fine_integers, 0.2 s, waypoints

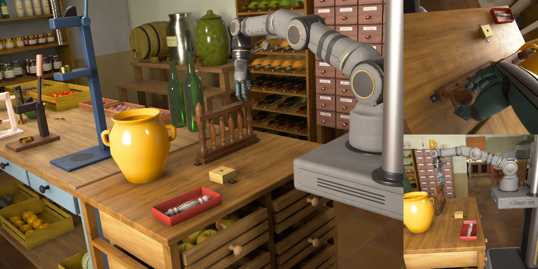R 580 -104 176, 13 -36 -92, -31 87 -39, 33, tips 13 16 105, 18 62 106, 3 62 105. Base. Camera -444 978 506, 73 -62 -30, -66 -74 -10
58000,-10409,17621,-5226,29665,-5996,3301,1287,1647,10461,1789,6211,10560,306,6205,10501,0,0,0

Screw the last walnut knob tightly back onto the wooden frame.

57875,-10387,17474,-13331,25892,-5229,3300,1303,1589,10466,1786,6217,10558,309,6175,10580,-9,-9,-3
